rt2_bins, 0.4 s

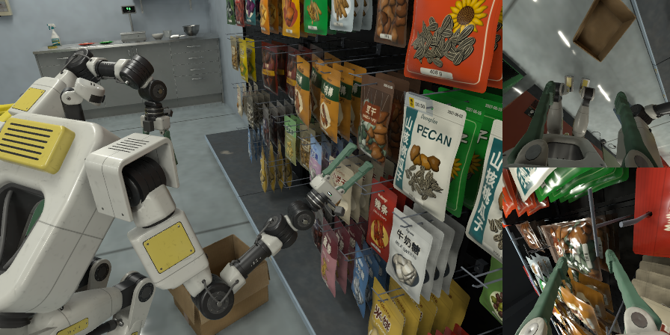R 606 -744 881, 54 -54 65, 45 -46 -76, 80. L 464 -65 821, -13 0 -99, 0 -100 0, 124. Camera -396 -939 1334, 78 45 -43, 47 -88 -6

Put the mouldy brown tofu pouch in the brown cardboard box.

0 140 117 144 120 118 128 90 128 128 128 128 128 128 0
